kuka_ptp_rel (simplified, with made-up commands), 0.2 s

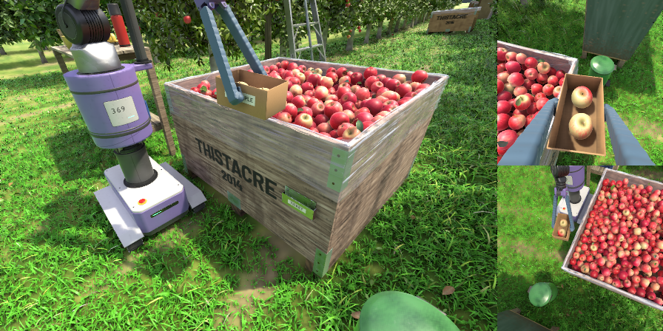R joints -22 27 120 -42 8 53, 753 254 836, 47 9 -88, 17 -99 -2, 128. Torso joints 25. Camera 1315 -258 1048, -64 54 -55, 67 74 -5

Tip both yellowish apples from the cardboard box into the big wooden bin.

PTP_REL {A1 -5.12, A2 0.29, A3 -3.44, A4 -0.08, A5 6.98, A6 8.58}
GRIP(126.0)
